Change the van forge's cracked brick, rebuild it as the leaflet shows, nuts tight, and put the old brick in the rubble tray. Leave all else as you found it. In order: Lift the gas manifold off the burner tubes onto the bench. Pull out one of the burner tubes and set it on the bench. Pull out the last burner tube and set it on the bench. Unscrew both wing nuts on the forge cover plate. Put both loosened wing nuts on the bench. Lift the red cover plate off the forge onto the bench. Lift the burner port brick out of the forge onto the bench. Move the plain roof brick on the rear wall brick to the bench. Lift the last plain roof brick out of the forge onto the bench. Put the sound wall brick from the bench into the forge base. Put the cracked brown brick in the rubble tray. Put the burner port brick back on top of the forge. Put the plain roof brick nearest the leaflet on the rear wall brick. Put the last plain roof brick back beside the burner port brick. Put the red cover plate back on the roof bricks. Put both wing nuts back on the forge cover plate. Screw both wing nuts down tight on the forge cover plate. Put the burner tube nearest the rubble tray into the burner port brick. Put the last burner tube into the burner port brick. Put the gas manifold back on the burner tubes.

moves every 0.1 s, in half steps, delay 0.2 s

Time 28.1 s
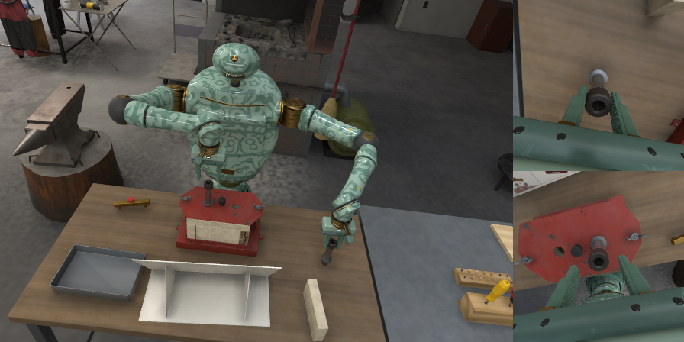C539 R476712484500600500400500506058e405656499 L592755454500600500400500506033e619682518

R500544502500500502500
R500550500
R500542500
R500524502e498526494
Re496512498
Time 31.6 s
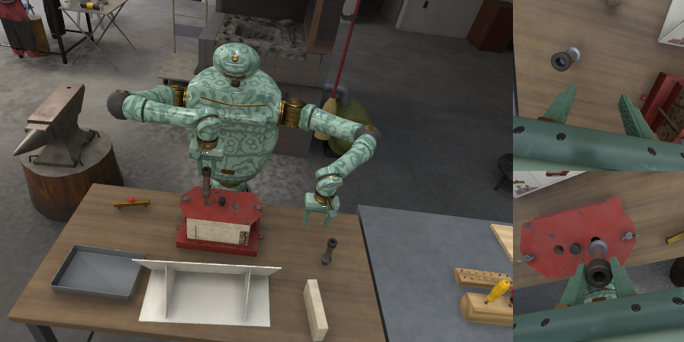C539 R473705484500600500400500506033e403652501 L571733462500600500400500506062e617673516

R389508495500500500500 L388496541500500500500e451474451
R389522495 L400510536e449486451
R391532494 L412526533500500502500
R393538494 L441538522
R395542494 L471544512
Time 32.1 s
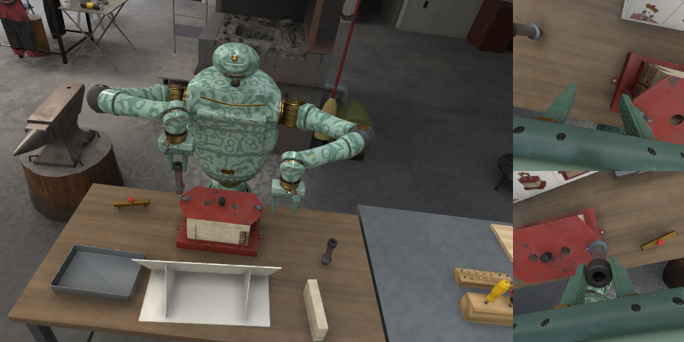C539 R444704482500600500400500506033e378659516 L541732473501600500400501506062e603668502

R398544496 L492534506
R400548496
R402552496 L500502500
R401556494
R403560494
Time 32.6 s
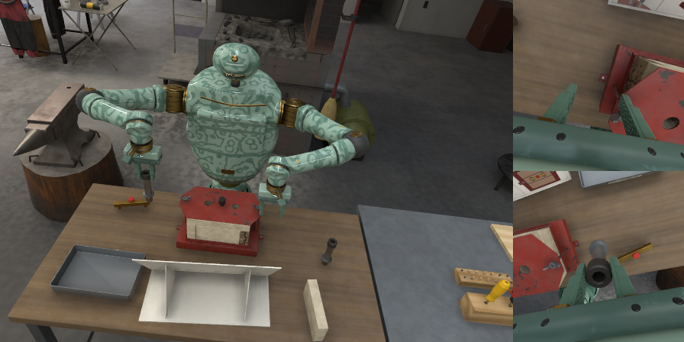C539 R420714481500600500400500506033e366669528 L535739475500600500400500506062e601671500

R408562495
R410566497
R414570495
R420576495
R426582496498500500500
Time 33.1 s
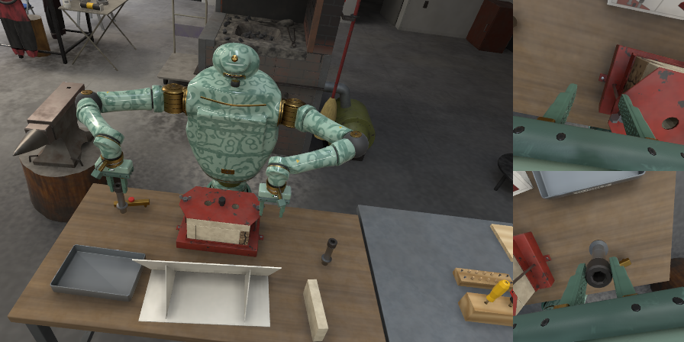C539 R395731479500600500400500506033e359679542 L535739475500600500400500506062e601671500

R446578497
R470566500
R488548499
R498532500
R502516500
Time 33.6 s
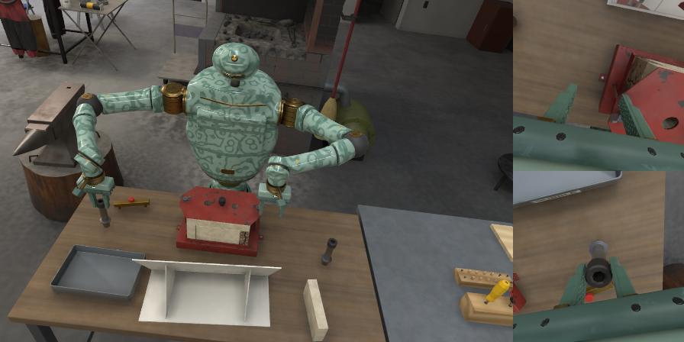C539 R378751479501600500400501506033e357684547 L535739475500600500400500506062e601671500

R502506502
hold
hold
R500498500500500500500
hold
hold
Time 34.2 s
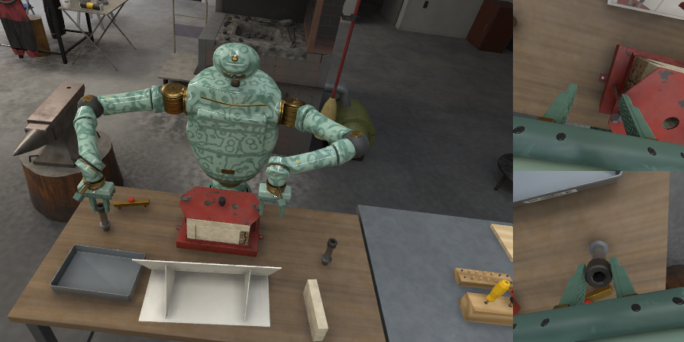C539 R378755478500600500400500506033e357686546 L535739475500600500400500506062e601671500

hold
R500500502500500500529
hold
hold
hold
R502494500
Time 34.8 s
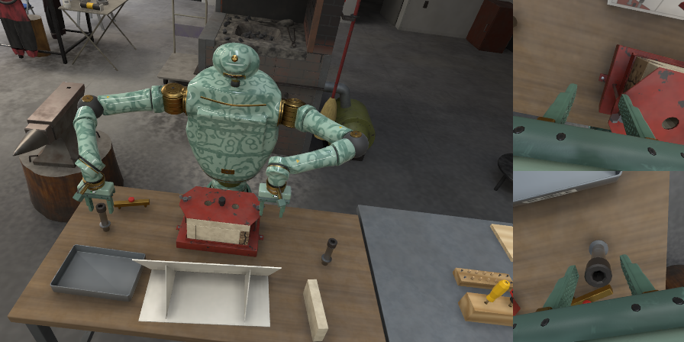C539 R378755478500600500400500506062e357686546 L535739475500600500400500506062e601671500

R502474500
R504452502
R518438503
R540438502
R570446500
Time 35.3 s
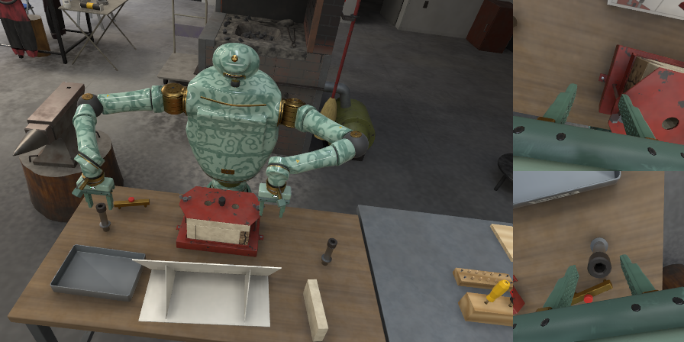C539 R379748478500600499400500506062e357684547 L535739475500600500400500506062e601671500

R596452500
R610462501
R614468501
R614476501
R616480501
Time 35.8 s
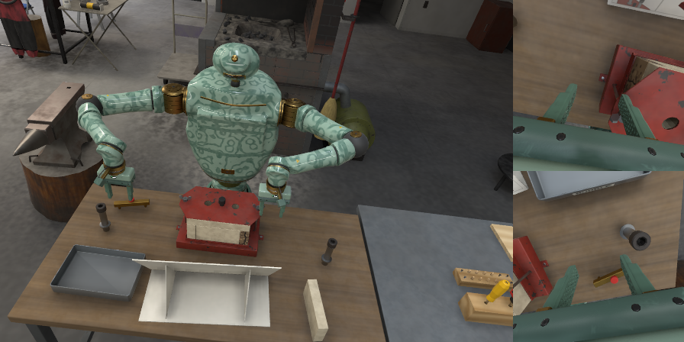C539 R401736478499600499400499506062e359681540 L535739475500600500400500506062e601671499

R618484501502500498500
R616486499
R616490501
R616492501
R618498501
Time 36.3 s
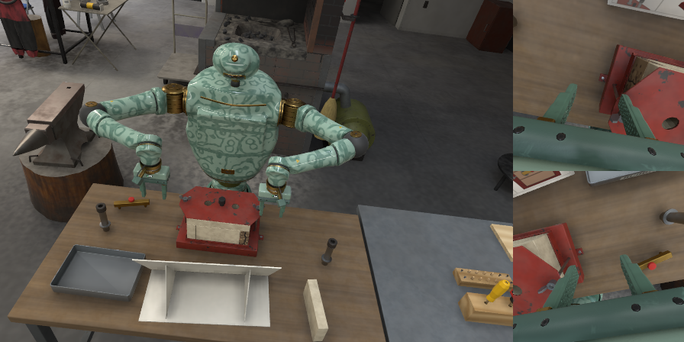C539 R431731478500600500400500506062e370678521 L535739475500600500400500506062e601671499

R616504501
R604518500
R588530501
R556538501
R524540501
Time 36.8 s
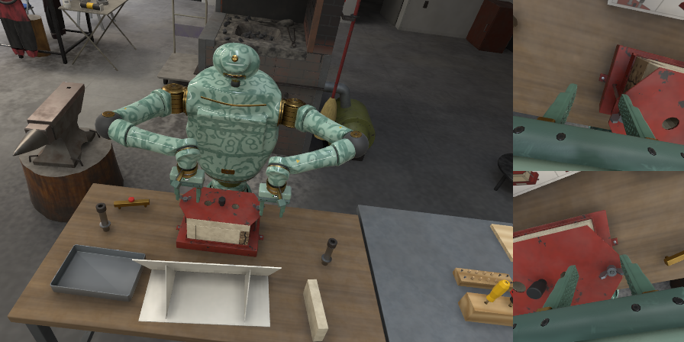C539 R462734478499600500400499506062e394676500 L535739475500600500400500506062e601671499

R504526500
hold
hold
R500500502
R502500504 L502500504
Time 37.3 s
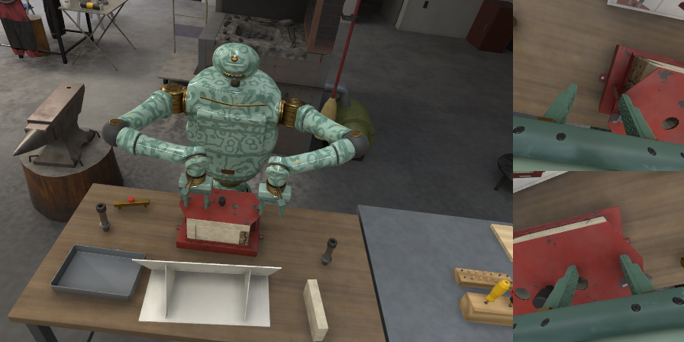C539 R466740478500600500400500506062e396679498 L535739475500600500400500506062e601671499

R509504519 L509502519
R518504539 L518504537
R517502547 L517502545
R507500546 L507500544
R491500545 L491500545
